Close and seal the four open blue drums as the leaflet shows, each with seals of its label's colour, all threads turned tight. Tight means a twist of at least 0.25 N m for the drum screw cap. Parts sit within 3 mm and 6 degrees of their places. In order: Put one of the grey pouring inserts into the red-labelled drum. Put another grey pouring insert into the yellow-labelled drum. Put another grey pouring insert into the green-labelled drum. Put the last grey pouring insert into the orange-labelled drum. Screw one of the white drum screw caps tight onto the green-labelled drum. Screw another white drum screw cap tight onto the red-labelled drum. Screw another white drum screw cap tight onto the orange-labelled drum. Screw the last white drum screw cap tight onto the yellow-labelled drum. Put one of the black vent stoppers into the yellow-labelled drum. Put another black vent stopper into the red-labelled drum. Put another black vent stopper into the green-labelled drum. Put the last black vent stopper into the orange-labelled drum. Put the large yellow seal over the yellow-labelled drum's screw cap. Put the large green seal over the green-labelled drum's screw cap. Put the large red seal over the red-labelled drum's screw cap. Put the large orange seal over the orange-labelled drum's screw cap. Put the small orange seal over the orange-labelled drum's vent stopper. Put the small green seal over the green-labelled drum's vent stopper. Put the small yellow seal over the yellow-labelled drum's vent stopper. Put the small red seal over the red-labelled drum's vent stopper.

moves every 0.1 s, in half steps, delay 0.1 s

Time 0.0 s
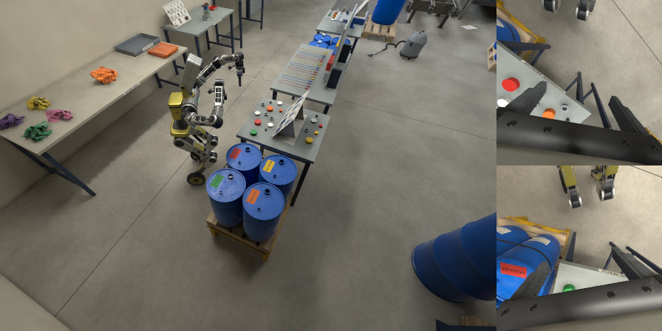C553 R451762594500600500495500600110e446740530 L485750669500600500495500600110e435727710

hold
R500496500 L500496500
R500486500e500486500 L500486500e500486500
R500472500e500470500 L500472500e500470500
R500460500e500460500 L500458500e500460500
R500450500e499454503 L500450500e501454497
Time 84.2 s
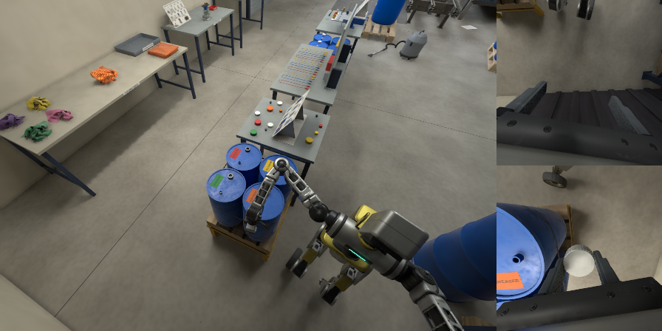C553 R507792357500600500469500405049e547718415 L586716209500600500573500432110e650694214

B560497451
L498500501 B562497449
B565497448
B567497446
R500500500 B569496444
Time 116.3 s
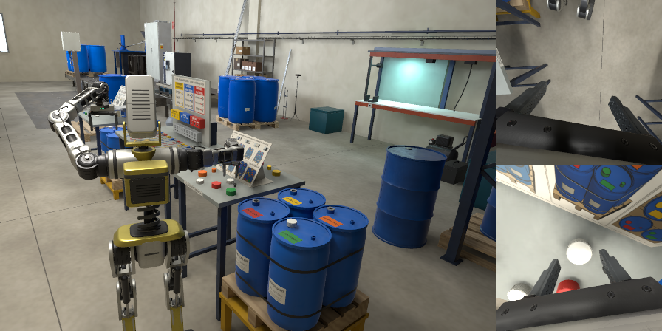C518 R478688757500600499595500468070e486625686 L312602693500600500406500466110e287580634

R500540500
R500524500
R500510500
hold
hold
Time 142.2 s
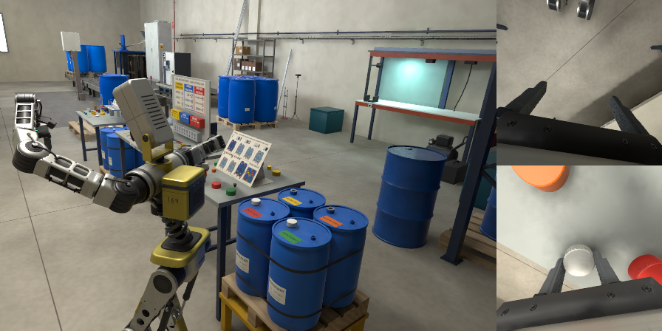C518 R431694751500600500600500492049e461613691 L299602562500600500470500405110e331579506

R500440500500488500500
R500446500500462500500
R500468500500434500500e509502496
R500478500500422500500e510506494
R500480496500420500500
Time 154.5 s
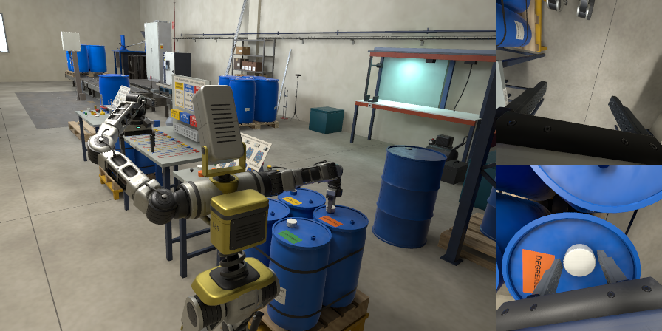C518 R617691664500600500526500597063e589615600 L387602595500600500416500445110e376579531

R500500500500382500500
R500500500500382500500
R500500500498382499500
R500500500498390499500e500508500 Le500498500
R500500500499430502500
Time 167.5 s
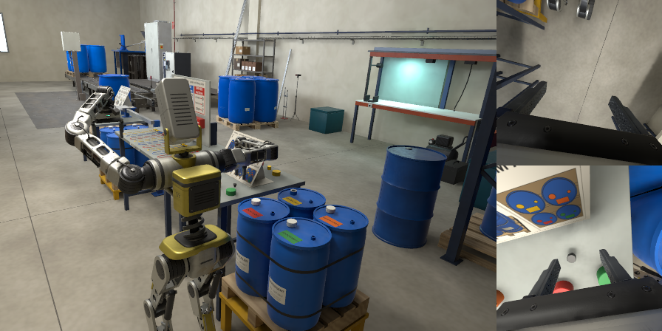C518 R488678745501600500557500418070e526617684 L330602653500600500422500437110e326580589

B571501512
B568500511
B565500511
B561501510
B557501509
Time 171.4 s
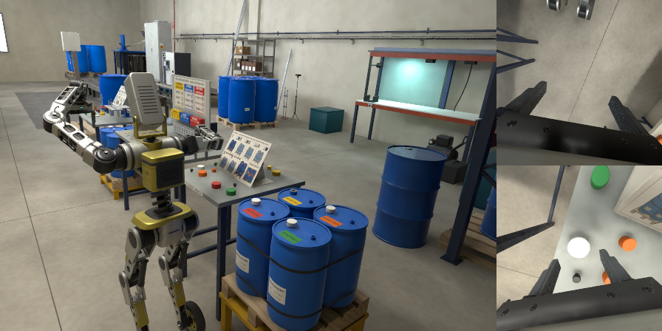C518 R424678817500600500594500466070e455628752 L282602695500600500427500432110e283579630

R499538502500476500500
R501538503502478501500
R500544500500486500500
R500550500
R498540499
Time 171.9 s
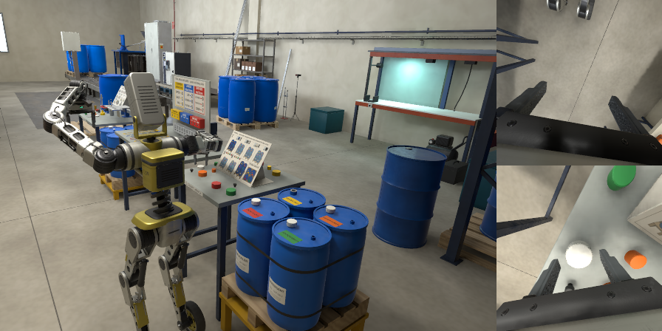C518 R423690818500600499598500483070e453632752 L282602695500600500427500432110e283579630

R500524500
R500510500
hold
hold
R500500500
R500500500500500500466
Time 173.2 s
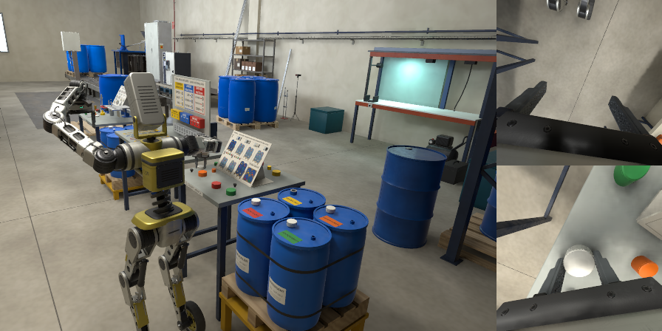C518 R423693818500600499598500483049e453632752 L282602695500600500427500432110e283580630

R512422479500472500500
R521434454500452500500
R534460430500442500500
R542486411497438501500
R546498404497438501500
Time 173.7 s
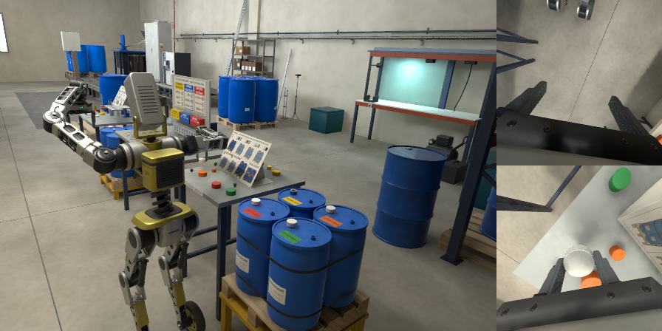C518 R428678809501600501599499512049e465625747 L282602695500600500427500432110e283580630

R545500402497438501500
R545502402497438501500
R544502403497440501500
R540500410499446502500e539436433
R535500424499454502500
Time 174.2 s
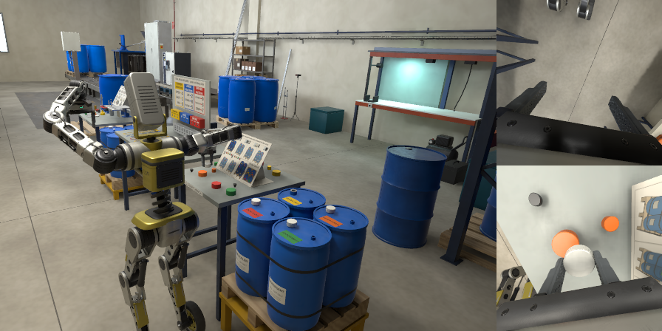C518 R440678781501600500573499568049e486601726 L282602695500600500427500432110e283580630

R521500454499472502500
R509502484498490499500
R500502500498498499500
hold
B499500499
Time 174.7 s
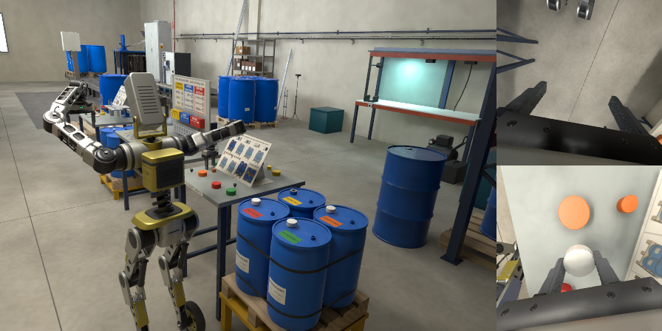C518 R444678773500600500560500580049e488598722 L282602695500600500427500432110e283580630

B492500494
B479500485
B464501474
R506498497 L506496497 B452502465
R505498496 B444502460
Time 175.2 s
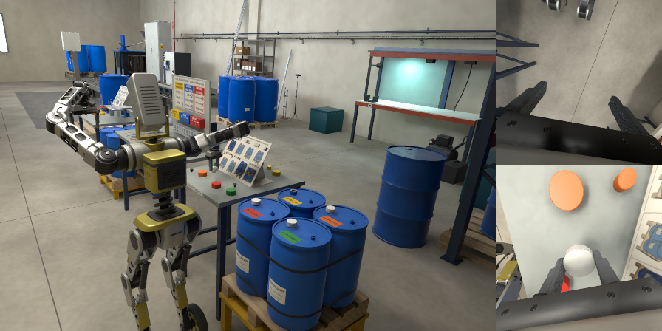C518 R458678762500600499565500576049e502598704 L293602693500600500423500436110e292580628

B441502457
B442502458
R500500500 L500500500 B448502462
B458501469
B472501478
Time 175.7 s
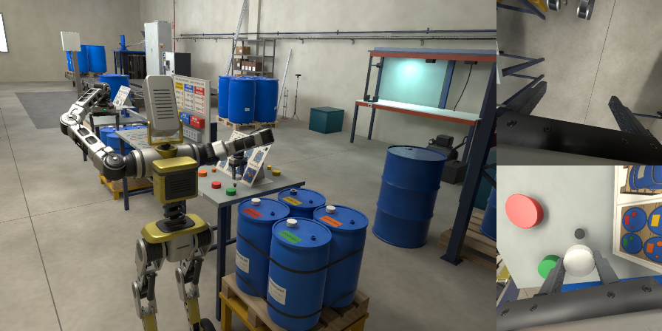C518 R493678730500600500575500566049e526598671 L319602685500600500415500447110e307580622

B486500489
R495500504 L496502503
L496502503
hold
hold
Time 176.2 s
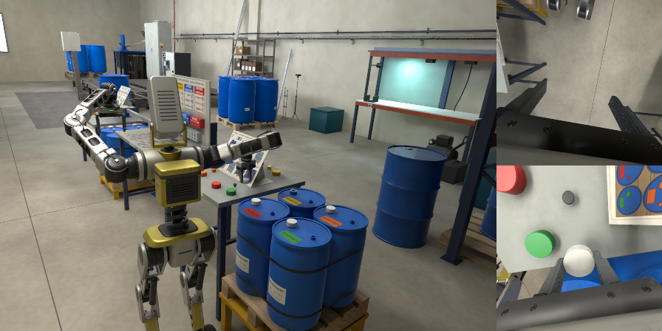C518 R502678720500600500577500563049e532598660 L326602682500600500413500451110e312579619

L501500498
hold
hold
hold
R536500501500482500500
R573500504500464500500
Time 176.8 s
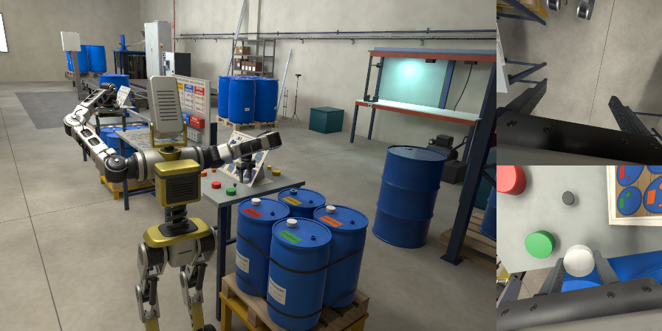C518 R502678720500600500576500565049e532597659 L326602682500600500413500451110e312580619

R597500506502452501500
R605500505500446500500
R608500507500442500500
R611498506501442498500
R613500507501442498500
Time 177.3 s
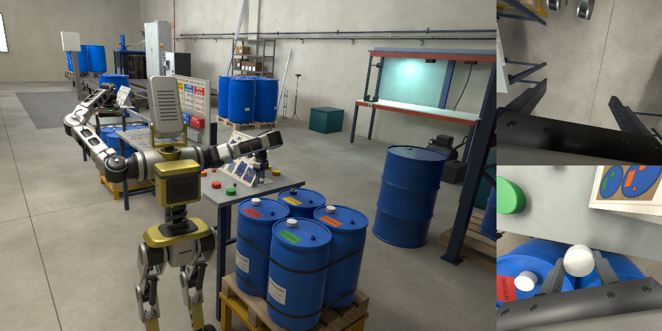C518 R526678722500600500544500590049e533596655 L326602682500600500413500451110e312580619

R611500506500442500500e504522505
R609500505500442500500e505530512
R611500506501442498500
R611500506501442498500
R606500506500444500500
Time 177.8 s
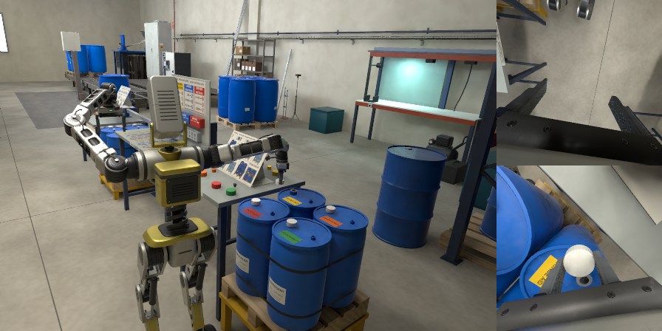C518 R559678723499600500487500599049e534604659 L326602682500600500413500451110e312579619

R588500505498454499500
R568500505499464497500
R555500503499470497500
R533500502501480498500
R512502502
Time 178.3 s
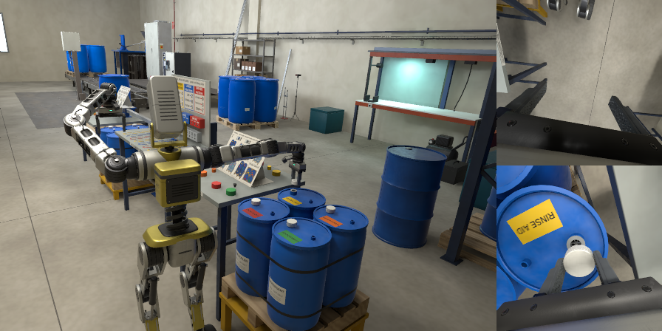C518 R579678724499600500453500588049e529613673 L326602682500600500413500451110e312580619

hold
hold
hold
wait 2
R499498502
hold
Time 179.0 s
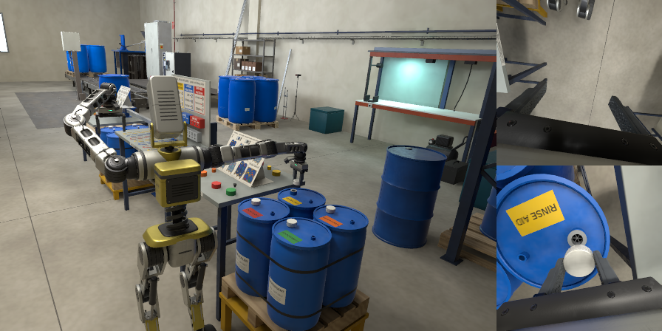C518 R580678724500600500451500587049e529613673 L326602682500600500413500450110e312579619

hold
hold
R482512490500488500500
R468524480500478500500
R472532480499480502500
R489536492499488502500
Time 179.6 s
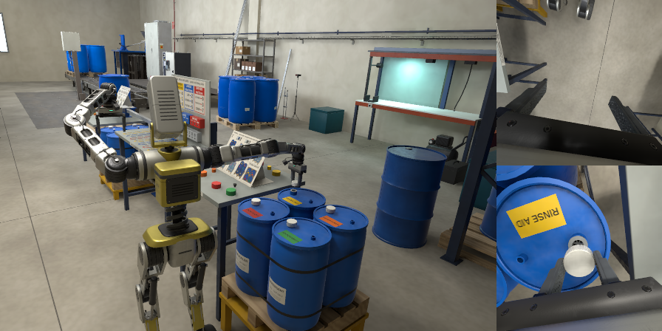C518 R576680722500600500444500583049e532610667 L326602682500600500413500451110e312579619

R497538501
R500534500
R500526500
R500518500
hold
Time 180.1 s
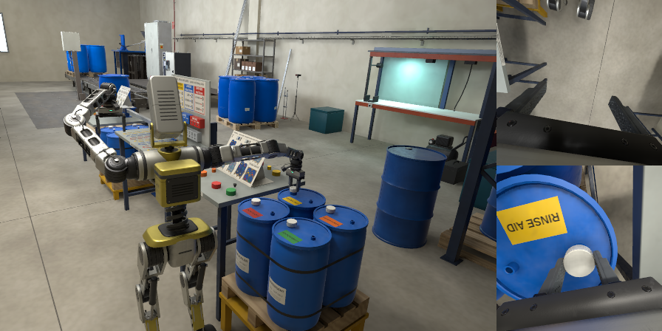C518 R575689721500600500440500580049e532612668 L326602682500600500413500451110e312579619

hold
R499504497
hold
R499504497498504499500
R499504497498544499500
R498504499499590502500
R500506500499612502500
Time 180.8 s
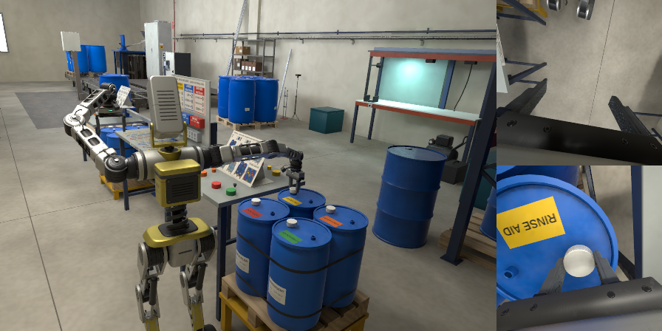C518 R575690722500600501459499591049e531612669 L326602682500600500413500451110e312579619

R500506500497618501500e497506501
R500506500500620500500
R500506500500620500500
R500506500499620502500
R500506500500620500500
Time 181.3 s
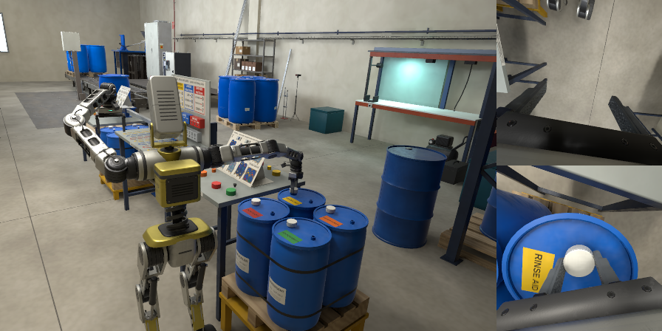C518 R575690722500600501561499579049e531612669 L326602682500600500413500451110e312580619

R502506501500620500500
R502506501499620502500
R502506501500618500500
R502506501500618500500
R502506501500620500500
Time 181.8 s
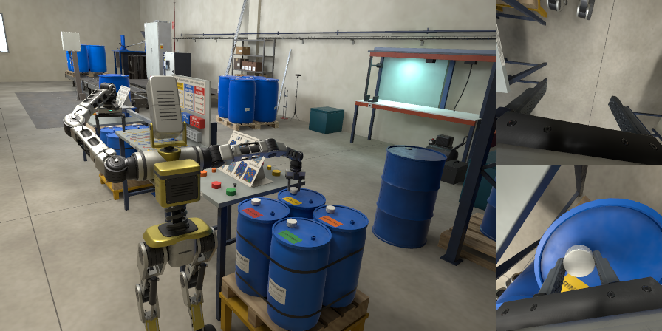C518 R575690722500600500598500482049e531611670 L326602682500600500413500451110e312580619

R503506499500620500500
R503506499500620500500
R503506499500620500500
R503506499500620500500e501506498
R503506499500620500500
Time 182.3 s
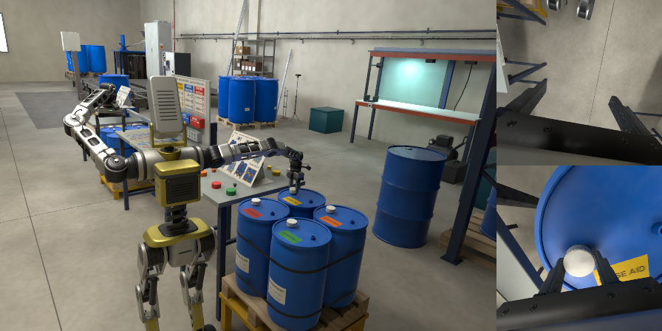C518 R575690722500600500528500404049e530611671 L326602682500600500413500450110e312580619

R503506499500620500500
R503506499500620500500
R501506498500620500500
R501506498501620498500
R501506498500620500500
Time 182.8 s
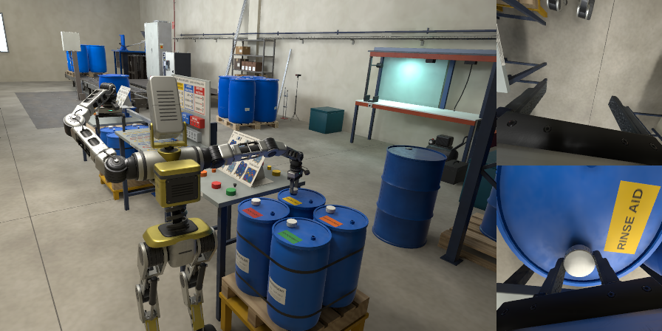C518 R575691721500600500427500431049e530610672 L326602682500600500413500451110e312580619

R501506498500620500500
R501506498498620499500
R501506498498614499500
R499506497498574499500
R499504497498530499500
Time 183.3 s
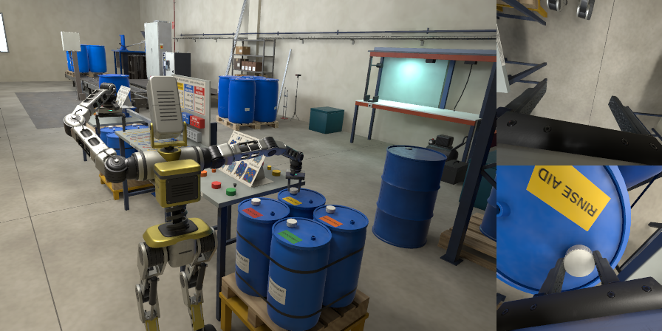C518 R575691721500600500404500528049e529609673 L326602682500600500413500451110e312580619

hold
hold
R501504498498500499514
R501504498498500499513
R501504498
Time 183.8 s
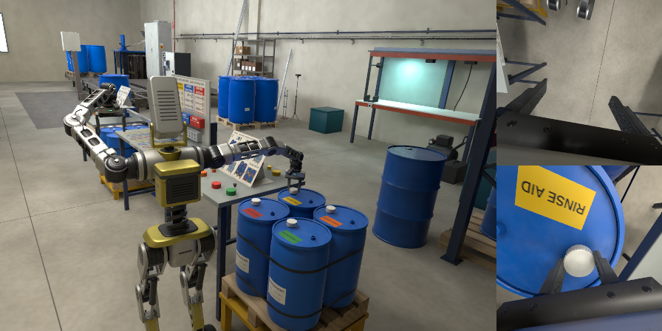C518 R575691721500600500406500534063e529609673 L326602682500600500413500451110e312580619

hold
R500500500500496500500
R500500500500458500500
R499500502500412500500
R501498503500388500500
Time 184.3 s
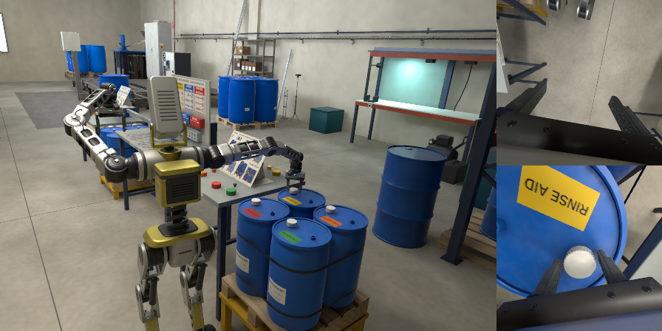C518 R575691721500600499401500513062e529609673 L326602682500600500413500451110e312580619

R502498501500384500500
R500500500500382500500e506506494
R500500500500382500500
R500500500500384500500
R501500498500384500500
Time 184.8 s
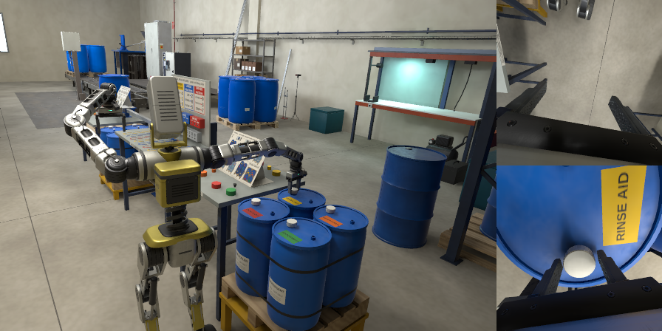C518 R575691722500600500442500419062e530610671 L326602682500600500413500451110e312580619

R500500500500382500500
R500500500500382500500
R500500500500384500500
R500500500500384500500
R500500500500384500500
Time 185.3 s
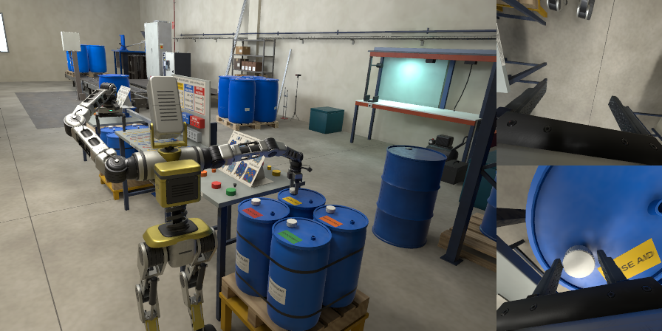C518 R575691721500600500545500411062e530610671 L326602682500600500413500451110e312580619

R500500500500384500500
R500498500500382500500
R500498500500382500500e505506496
R500500500500384500500
R500500500500384500500
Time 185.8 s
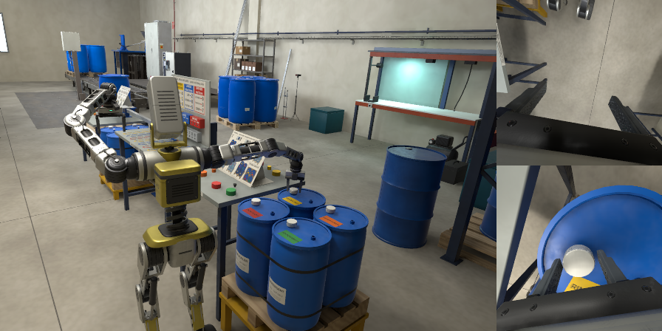C518 R575691721500600500599500487062e531611670 L326602682500600500413500451110e312580619

R500500500500384500500
R500500500500382500500
R500500500500382500500
R500500500500384500500
R500500500500384500500
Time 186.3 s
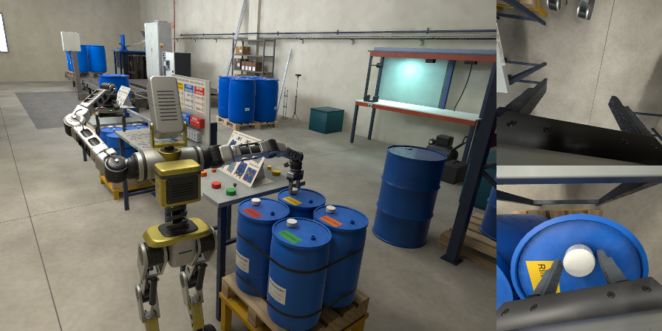C518 R575691721500600500548500588062e531611670 L326602682500600500413500451110e312580619

R500500500500384500500
R500500500500384500500e504508497
R500500500500388500500
R500498500500426500500
R500500500500470500460
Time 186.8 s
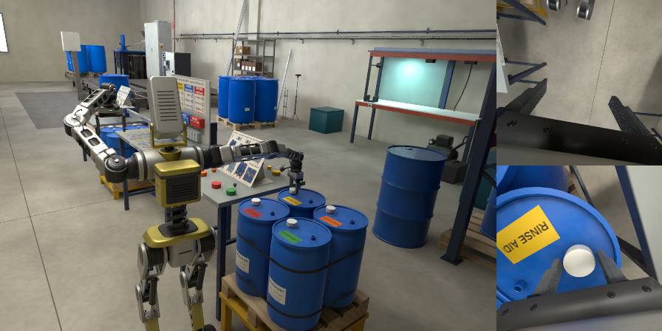C518 R575691721500600500450500586062e531612669 L326602682500600500413500450110e312580619

R499500502500494500460
R499500502500500500460
R501500498500502500490
R501500498498508499490
R501500498498546499490
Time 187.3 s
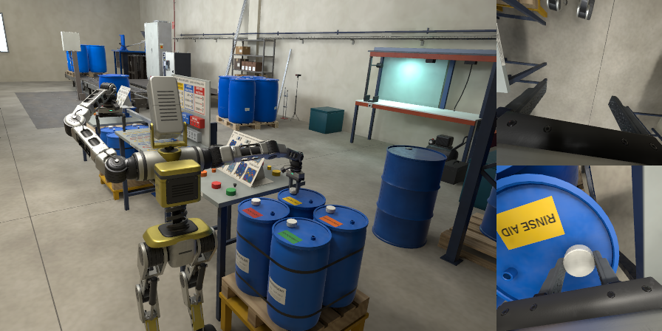C518 R575691722500600500445499584048e531612669 L326602682500600500413500450110e312580619

R500500500500590500500
R500500500500612500500
R500500500500618500500
R500500500500618500500
R500500500500618500500
